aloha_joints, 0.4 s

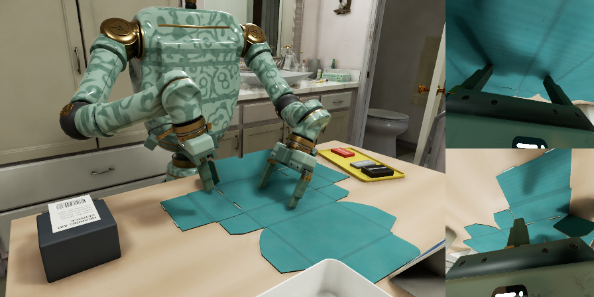R joints 51 33 -40 98 98 -118 -1, 520 -181 80, 11 24 -96, -99 14 -8, 0. L joints 50 6 -40 71 84 -102 -22, 540 3 18, 0 -47 -88, 100 0 0, 106. Torso joints 307. Base. Camera 1047 -460 372, -81 49 -33, 51 86 0
[0.880, 0.102, -0.692, 1.233, 1.472, -1.784, -0.385, 0.97, 0.883, 0.571, -0.701, 1.712, 1.709, -2.060, -0.012, 0.00, 0.307, 0.000, 0.000, 0.000]

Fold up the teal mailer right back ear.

[0.875, 0.094, -0.695, 1.207, 1.456, -1.766, -0.410, 0.97, 0.960, 0.487, -0.778, 1.511, 1.584, -2.075, 0.626, 0.00, 0.307, 0.000, 0.000, 0.000]
